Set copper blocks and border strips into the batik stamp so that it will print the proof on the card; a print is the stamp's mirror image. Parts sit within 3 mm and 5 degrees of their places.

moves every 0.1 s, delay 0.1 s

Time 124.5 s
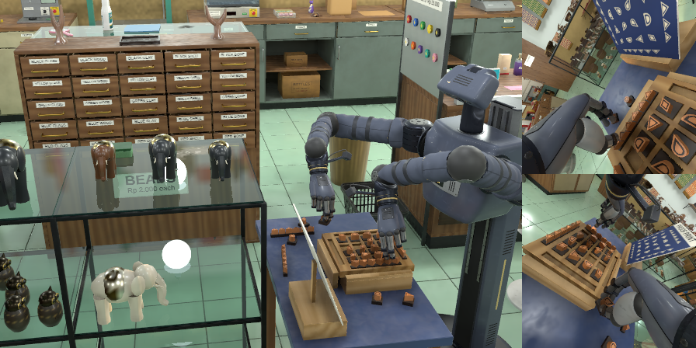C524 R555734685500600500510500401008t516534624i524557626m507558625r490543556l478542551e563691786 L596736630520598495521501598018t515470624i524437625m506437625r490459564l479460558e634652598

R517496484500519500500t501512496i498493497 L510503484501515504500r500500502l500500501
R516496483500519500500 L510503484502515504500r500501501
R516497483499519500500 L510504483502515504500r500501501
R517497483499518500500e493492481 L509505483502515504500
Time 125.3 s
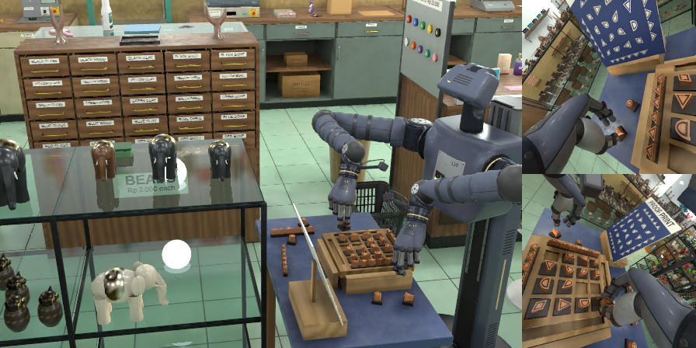C524 R570731670499600499456498410008t515534624i524557626m507558625r490543556l478542551e557684768 L604741616506600496562500578018t515470624i524437625m506437625r490460566l479460559e663662576

R519509480500518500500 L507520488503514504500e540535480
R516516483500516500500 L505522492503513503500e535533485
R510519490500512500500 L503520495502509502500e523526491
R504517496500507500500 L501514498501505501500e512517495
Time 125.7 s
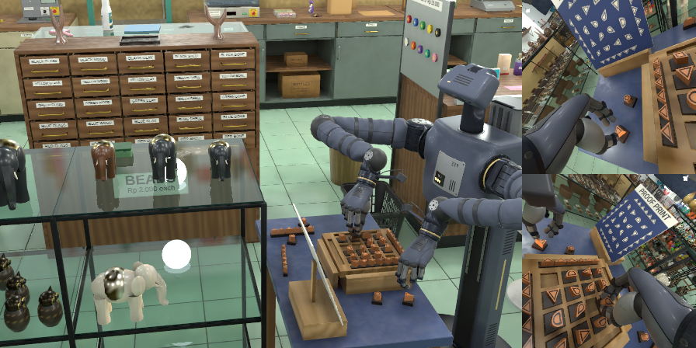C524 R577736661498600499435498424008t515534624i524557626m507558625r490543556l478542551e556686752 L606749611501600499577500564018t515470624i524437625m506437625r490460566l479460559e677676570

R500509500 L500507501
R500503501
hold
hold
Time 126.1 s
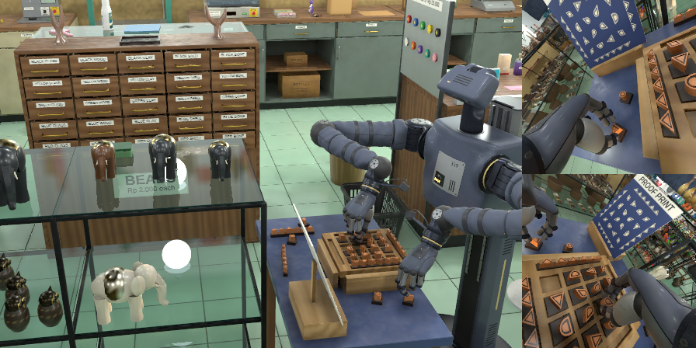C524 R578739661498600499432498427008t515534624i524557626m507558625r490543556l478542551e556688751 L606752611500600500579500562018t515470624i524437625m506437625r490460566l479460559e678678569

R500502500499500499500 L500508499t500495500i500504500m500504500e501508498
R499504500499500497500 L499515499i500505500m500505500e499516498
R499506500 L499513499t500495500i500505500m500505500
R500507499 L500507500t500495500i500506500m500505500
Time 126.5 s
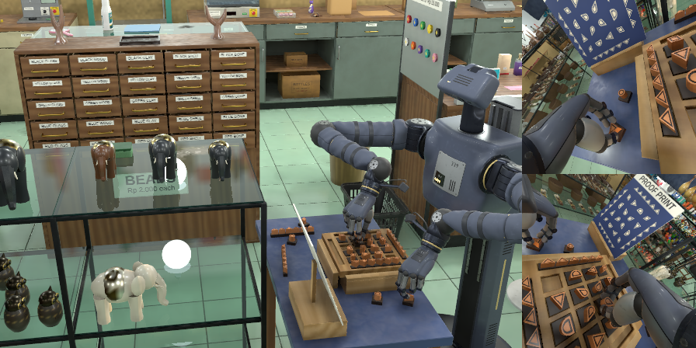C524 R578740661501600498432499427008t515534624i524557626m507558625r490543556l478542551e556689752 L606756611500600500578500562011t515466625i524440626m506440625r490460566l479460559e677682569

R501507500 Lt500500499i500506500m500501500
R500506500 Lt500497499i499502499m500501499
R500504500 Lt501492497i498502498m500503498r500500498l500500499
Lt501488497i498502498m500504498r500500497l501500497
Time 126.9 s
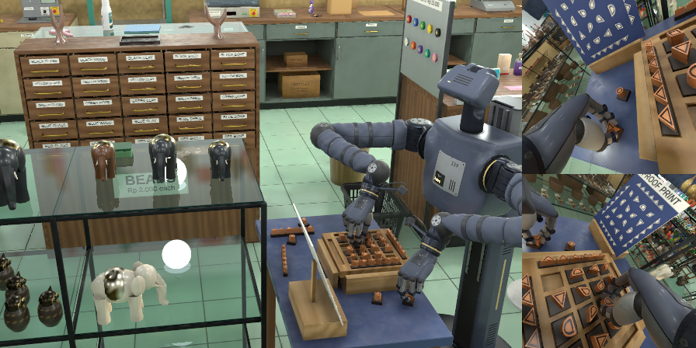C524 R578743661501600498432499427008t515534624i524557626m507558625r490543556l478542551e556691752 L606757611500600500578500562008t515466624i524443626m506442625r490460566l479460559e677683569

Lt501491498m500503499
Lt501493498r500500497
Rt502509498i499495499m499496499 Lr500500497l500500498
R500500500t501503499i500498499m500499499 L500498500m499504498l500500498
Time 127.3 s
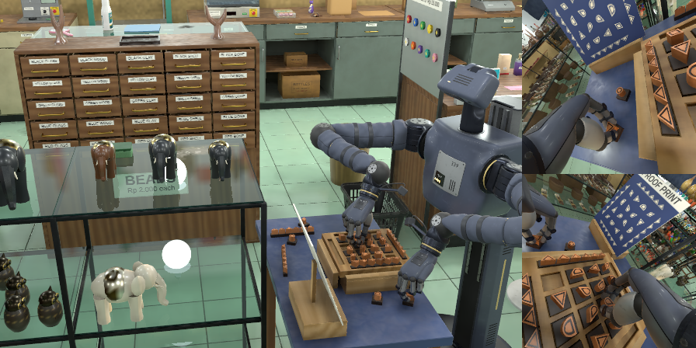C524 R578743661501600498432499427008t515534624i524557626m507558625r490543556l478542551e556691752 L606757611500600500578500562007t515464624i523442625m507442625r490460562l479460556e677683569

R500499500t500499500i500501500m500501500 L500494500t501492498i499505499r500500497l500499498
R500499500t500498500i500502500m501502500 L500489500l500499498
R500497500t500497500i500503500m500503500 L500484500500502500500r500499497l500499498
R500490501t500496500i500504500m500504500 L499479501500504501500t500492497l500499498
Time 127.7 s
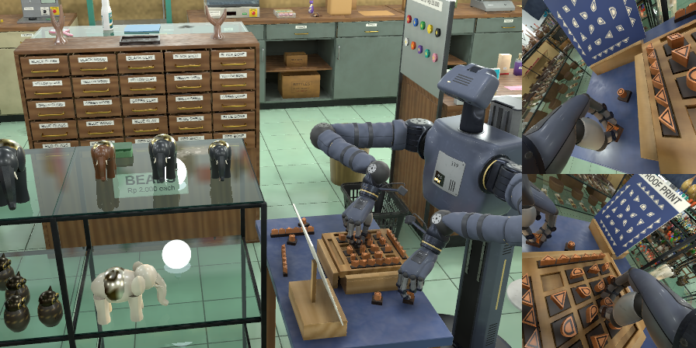C524 R578743661501600498432499427012t515532624i524559626m507560625r490543556l478542551e556690752 L606754611500600500579500562006t515464624i523442626m506442625r491460559l479459553e679681569

R499483502500503500500t500496500i500507500m500505500r500498504l500500503 L499475502500506501500
R493481507500509500500t500498500l500499503 L498473503500507500500r499499498l500499499
R486484513500515500500i499503500r500498507l501498506 L496473505500508500500e508487501
R482491517500519500500r500499504 L494475508500509500500
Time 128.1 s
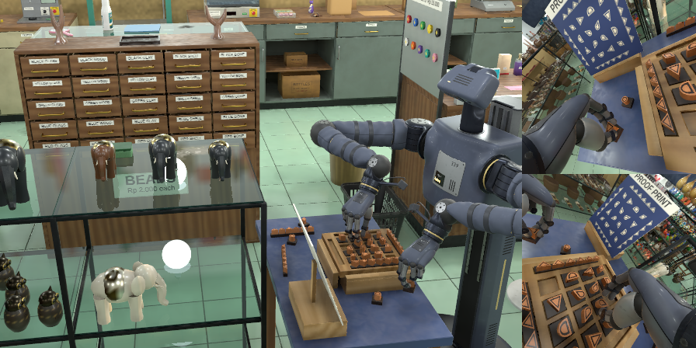C524 R576736663501600498426499433022t515528624i524565626m507565625r490541559l478541554e556686753 L605743612499600500584500554006t514464624i523443626m506442625r490459557l478458552e683677569

R481498518500520500500r500500504l500500503 L492478510500509500500r500498499
R481502516500519500500r500500502l500500502e501498504 L490482512500509500500
R483504515501519500500r500500502e500498503 L489485514500510500500
R484504515501519501500r500500502 L488490516500510500500
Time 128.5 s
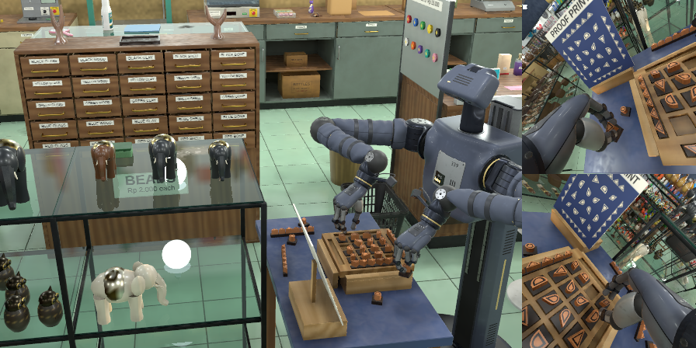C524 R568735670500600497409499457022t515528624i523565626m507565625r490541564l478540558e556686756 L602734616499600500591501542006t514464624i523443626m506442625r490457556l478458551e681673570

R485503514501519501500l500499501 L486494518500509500500
R485503513500519500500r500499501 L486497518500509500500
R486504513500519500500 L486499518500510500500
R487504513501520500500 L487499517500510501500
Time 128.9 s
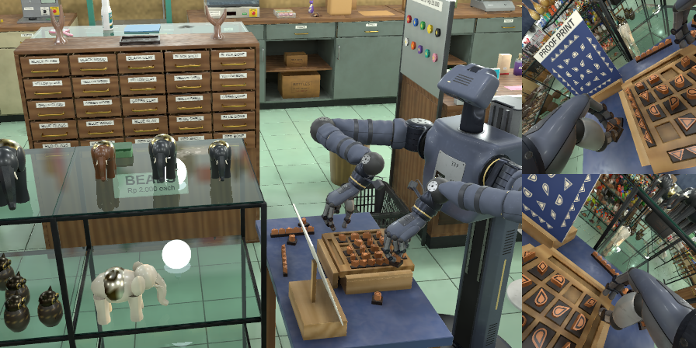C524 R561737676499600497401499485022t515528624i523565626m507565625r490540566l478539559e556687756 L596732624500600500596501529006t514464624i523443626m506442625r490457556l478458551e673670571

R487503512501520500500e500493496 L487499517501510501500e485493505
R487503512500519500500e501481497 L487498517501509501500e485493505
R487502512500519500500e502476496 L487498517500509500500
R487502512501519500500e502478495 L487499517500510500500
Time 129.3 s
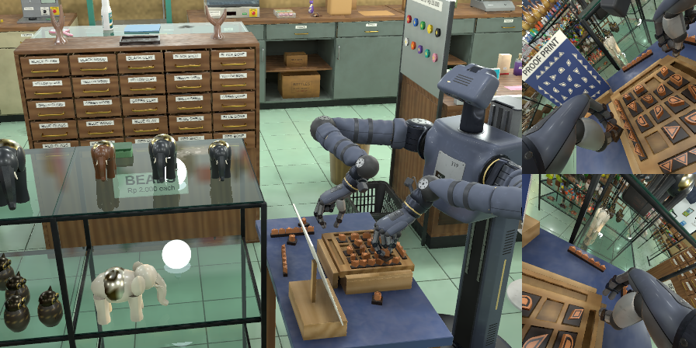C524 R555739682499600498401499515022t515528624i523565626m507565625r490540566l478539559e556682755 L590731631499600500599501514006t514464624i523443626m506442625r490457556l478458551e665668574

R487503512501519500500e503478494 L487499517500510501500
R487503512500519500500e503480496 L487498517500510501500
R487502512500519500500e504480494 L487498518500510500500
R486502512501519500500e502489496 L486498518500509500500
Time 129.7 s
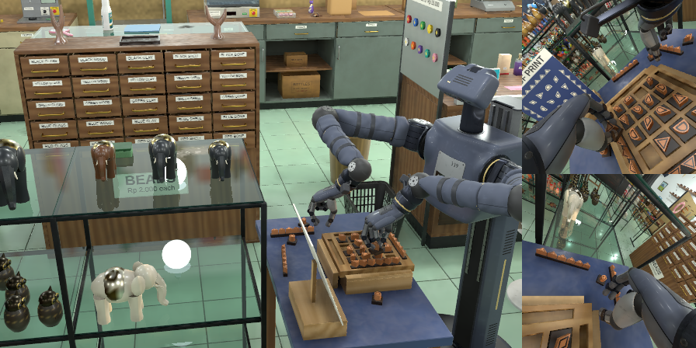C524 R550740687499600499409499542022t515528624i523565626m507565625r490540566l478539559e557673753 L584731639499600500600501499006t514464624i523443626m506442625r490457556l478458551e658666577

R486503512501519499500e502492496 L486499518500509501500
R486504513500519499500e502492497 L486498518501510501500
R486503513500519500500e501496499 L485498519501510500500
R486503513500519500500e499503500 L485498520500509500500
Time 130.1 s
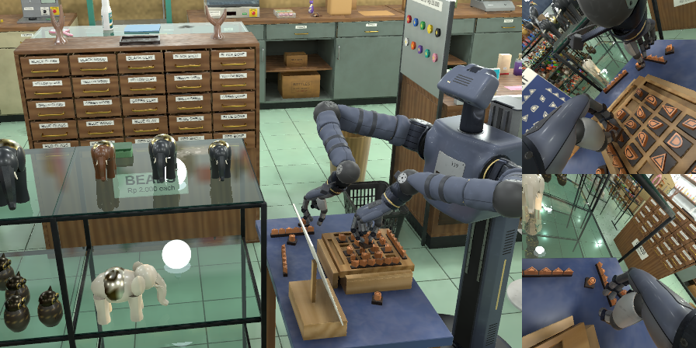C524 R543741692499600499425500567022t515528624i523565626m507565625r490540566l478539559e558670752 L578730647498600501599502484006t514464624i523443626m506442625r490457556l478458551e650665580

R486504514500519500500e500499499 L485499520500509501500
R485504514500519500500e502493498 L484502521500509501500
R484503514500519500500 L485505520500508500500
R483504515500519500500 L487510517500507500500t500493498i499505498
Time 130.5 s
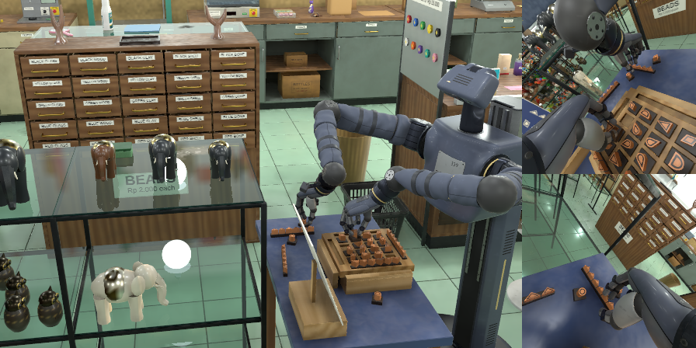C524 R537743698499600499448500585022t515528624i523565626m507565625r490540566l478539559e558669752 L571731656498600500596502471006t514464624i523443626m506442625r490457556l478458551e642666585

R482508516500519499500 L489514513500506501500
R483513516500519499500 L493516508501504501500t500492498
R485516514501517500500 L497514503501503500500
R491517509501512500500 L500510501500502500500
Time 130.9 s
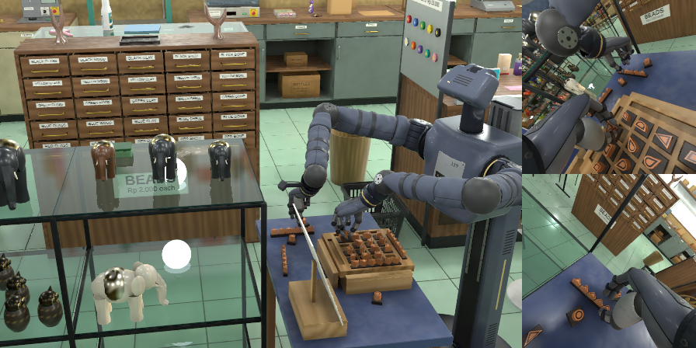C524 R530747705500600500474500597022t515528624i523565626m507565625r490540566l478539559e557675753 L567737661498600501593502464006t514464624i523443625m506442625r490457556l478458551e637670587

R496515504500507500500 L500506500
R499509501
R500502500500501501500 L500501500
Lt501491497i499505498
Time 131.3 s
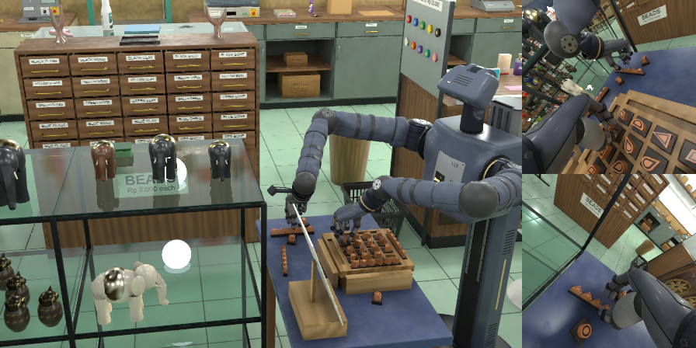C524 R528752707500600500483500599022t515528624i523565626m507565625r490540566l478539559e557678752 L567739661498600501593502463006t514464624i523443625m506442625r490457556l478458551e636671587

Lt501490497i499506498m500505499
R501501500t500504500i500494499m500496500
R501508500t500505500m500495500 L501502500499497499500m500505498
R501515501t500505500i500494500e499505496 L501504500498495499500
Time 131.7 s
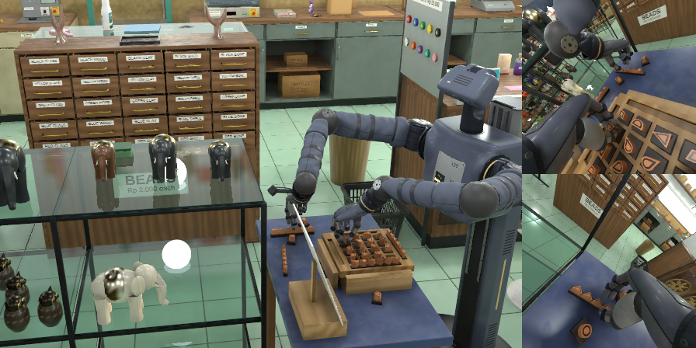C524 R528753707499600500483500599018t515530624i523562625m507563625r490540566l478539559e556678752 L567739661498600501593502463006t514464624i523444625m506442626r490457556l478458551e636671588

R501513501t500504500i500496500m500495500 L500506500498496499500
R501507500t500504500i500496500m500495500 L499507500
Rt500504500i500495500m500495500 L500507500
Rt499500500i500495500m499500500 L501506500
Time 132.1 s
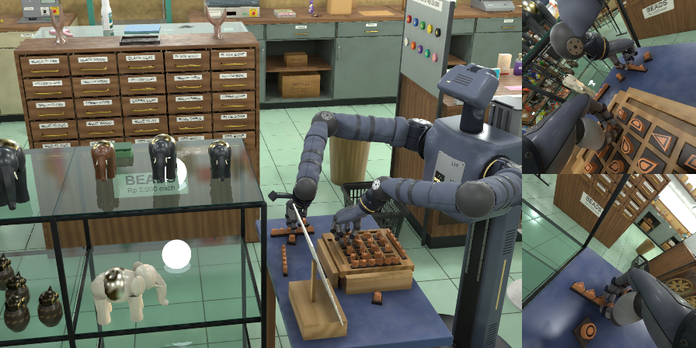C524 R528757707499600500483500599008t515534625i524557625m507557625r490540566l478539559e556679751 L567742661499600499595500468006t514464624i523444625m506443625r490457556l478458551e634672589

Rt500503499i500499499m499499499 L501504500
Rt500508497i499498498m499497498r500501499l501501499
Rt501510497m500495498r500500497l501501497
hold
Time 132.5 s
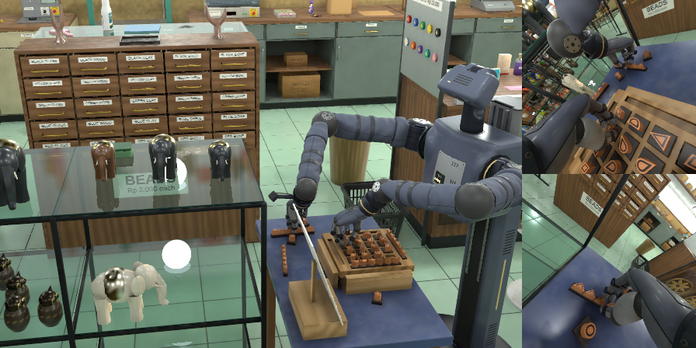C524 R528757707499600500483500599006t515535624i523556625m506557625r490540565l479539559e556680751 L567743661499600499595500467005t514464624i523444625m506443625r490457556l478458551e634672589

R500498500i500497499r500500497l501500497 Lt501492498i499504499m500504499
R500491500500499500500t500507498r500500497l500500498 L500500500t500497499i500501499m500501499
R500483498500497500500r500500497l500500498 Lt500501500i500499500m500499500
R504475493500491500500 L500499500t500502500i500498500m500498500
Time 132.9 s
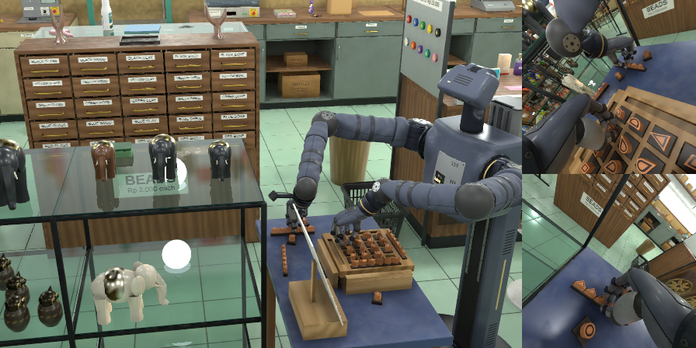C524 R528755707500600500482500598006t515536624i524556625m506557625r490540561l479540555e557678752 L567743661499600499595500467007t514465624i524443625m506442625r490457556l478458551e634672589

R508471487500485500500r500500497l500501498 L500498500t500503500i500497500m500497500
R511475482500482500500 L500495500t500504500i500496500m500496500
R513483478500482500500 L501492499t501504500i500494500m500495500r500502504l501502503e503492500
R513489477501482500500r500501499l500501498e503488488 L501487495l500501503e507489498
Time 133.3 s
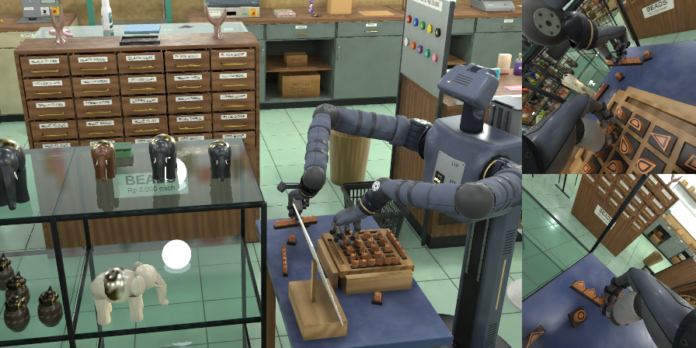C524 R532744701499600500461500592006t515536624i524556625m506557625r490540558l479541553e558671751 L567742661499600499595500468014t513468624i524440625m506438625r490457556l478458551e635671589

R513493477501482500500e503489488 L502484490m501498500r500502507l500502505
R513494478500482500500 L505486481500499500500t501501500r500500504l500501503
R513495479500481500500r499501499 L508490473500498500500r500500504
R512495479500481500500 L509493468500497500500r500500502l500500502
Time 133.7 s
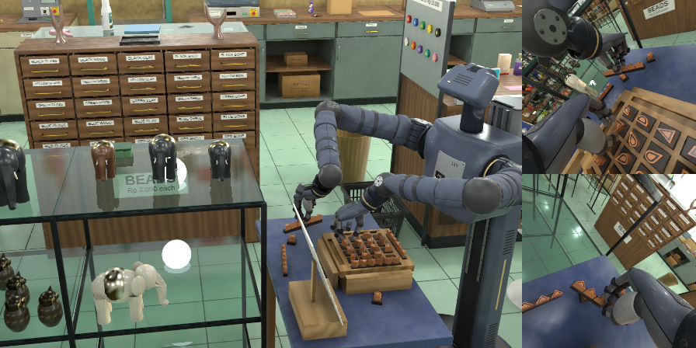C524 R537741691499600501437499578006t515536624i524556625m506557625r490541558l478541551e559668746 L569736655499600499595500469020t515470624i524436625m506436625r490459563l478460556e642668584

R512495479500482500500 L508494468500497500500r500500502
R511495480500482500500r500501499 L507495468501497500500r500500502
R512496480500482500500 L508495468500497500500l501500501e526499488
R512496481500482500500 L508496468500496499500r500501501l501500501
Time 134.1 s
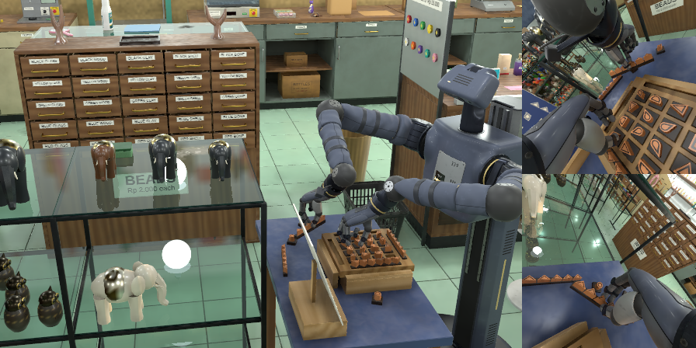C524 R542739682499600501418499558006t515536624i524556625m506557625r490542557l478542551e560666743 L572733641499600500596501473020t515471624i524436625m507436625r490459565l478460558e654668578

R512495480499481501500e503494494 L508495469500496499500
R512495480499481501500e504492494 L508495468500497500500
R512495479500482500500 L508495468500497500500
R512495479500482500500 L508496468500497500500
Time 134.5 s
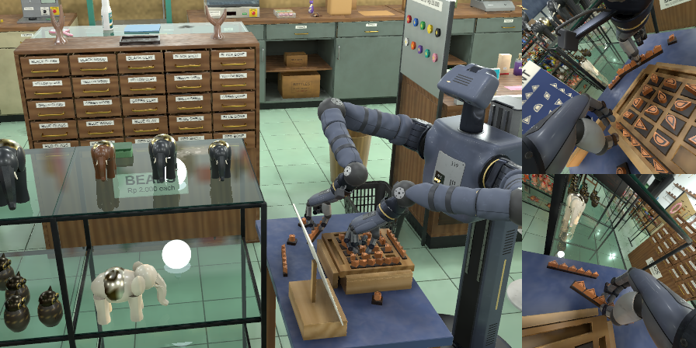C524 R548737673498600500405498533006t515536624i524556625m506557625r490542556l478541551e561664740 L576731627499600499598501478020t515471624i524436625m507436625r490460566l479460559e665670573

R513495478500482500500 L508495468500497500500
R514495477500482500500 L508495468500497499500e523501495
R515495475500482500500 L507495469500497499500
R516498472499482500500 L506496474500498500500
